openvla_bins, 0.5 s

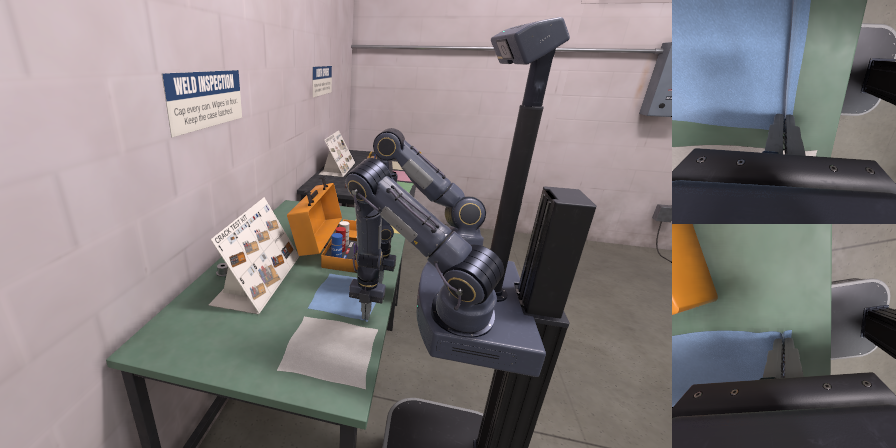R 165 228 1458, -2 92 40, 95 14 -27, 2. L 101 307 1273, -2 92 40, 95 14 -28, 2. Base. Camera 804, 2 -92 -40

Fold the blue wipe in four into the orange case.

124 120 126 128 130 123 7 124 120 126 128 130 122 6 128 128 128
